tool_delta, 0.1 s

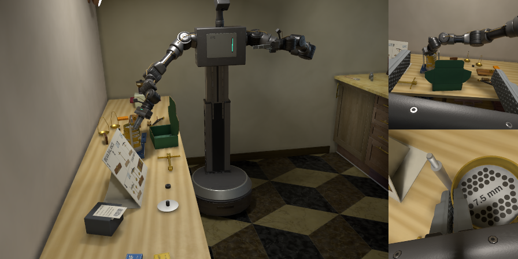R -367 653 1846, -49 74 -46, -67 1 74, 4. L 387 250 2129, -99 7 -11, -10 13 99, 110. Base. Camera 1637, -1 35 94, 100 3 0

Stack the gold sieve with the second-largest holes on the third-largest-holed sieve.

R497501503500500500496 L500500500 B500500500
